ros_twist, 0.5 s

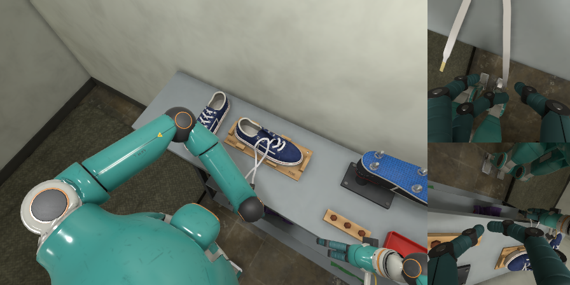R 304 -319 906, -3 47 -88, -36 82 44, 30, tips 0 -32 146, 12 -8 133, -12 37 146. L 294 -53 748, 11 12 -99, 29 -95 -9, 32, tips 0 34 146, 12 -38 147, -12 8 133. Base. Camera 144 -131 1693, 31 31 -90, 54 -84 -10

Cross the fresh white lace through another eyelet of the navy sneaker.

right_twist: {linear: {x: 0.000, y: 0.000, z: 0.000}, angular: {x: 0.00, y: 0.00, z: 0.00}}
right_gripper: {position: 0.029}
right_thumb: {thumb_x: 0.000, thumb_y: 0.000, thumb_z: 0.000}
right_index: {index_x: 0.000, index_y: 0.000, index_z: 0.000}
right_middle: {middle_x: 0.000, middle_y: 0.000, middle_z: 0.000}
left_twist: {linear: {x: 0.008, y: 0.017, z: -0.014}, angular: {x: 0.00, y: 0.00, z: 0.00}}
left_gripper: {position: 0.031}
left_thumb: {thumb_x: 0.000, thumb_y: 0.000, thumb_z: 0.000}
left_index: {index_x: 0.000, index_y: 0.000, index_z: 0.000}
left_middle: {middle_x: 0.000, middle_y: 0.000, middle_z: 0.000}
cmd_vel: {linear: {x: 0.000, y: 0.000}, angular: {z: 0.000}}
